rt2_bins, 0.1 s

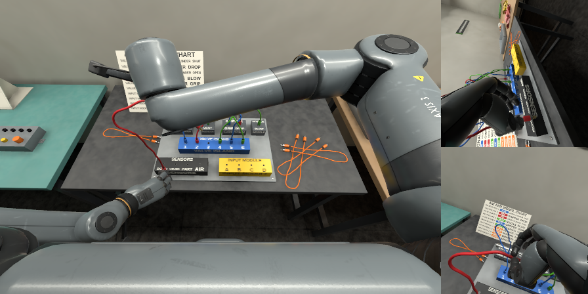R 472 168 385, 5 35 -94, 100 -10 2, 0, tips 18 35 108, 24 52 109, 6 45 63, -14 43 56. L 338 218 138, 64 22 -73, -38 92 -5, 24, tips 17 -26 124, 25 -67 125, 6 -67 125, -14 -68 121. Base. Head 0 57. Camera 120 0 714, 54 0 -84, 0 -100 0

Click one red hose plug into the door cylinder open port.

0 129 128 128 128 128 128 255 128 128 128 128 128 128 128 128 128 128 128 128 134 128 129 128 128 128 191 128 128 128 128 128 128 128 128 128 128 128 128 128 128 128 128 128
